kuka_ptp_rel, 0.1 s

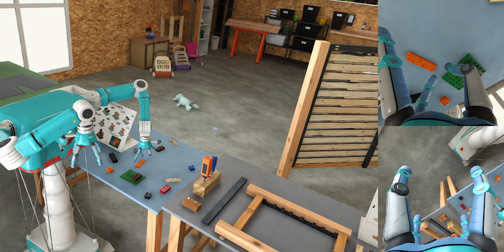R joints 96 45 -51 87 102 -115 -23, 458 -155 422, 0 0 -100, 0 100 0, 126, tips 0 -73 123, 72 0 123, 0 72 123, -72 0 123. L joints 71 86 -94 122 -99 61 46, 359 387 100, 2 2 -100, 99 -12 1, 23, tips 0 18 123, 96 0 109, 0 -18 123, -94 0 110. Torso joints 432. Base. Camera 1265 -875 1129, -39 80 -45, 87 48 10

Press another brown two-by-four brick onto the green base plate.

L: PTP_REL {A1 -0.99, A2 3.35, A3 0.07, A4 -0.81, A5 1.28, A6 -1.13, A7 -5.25}
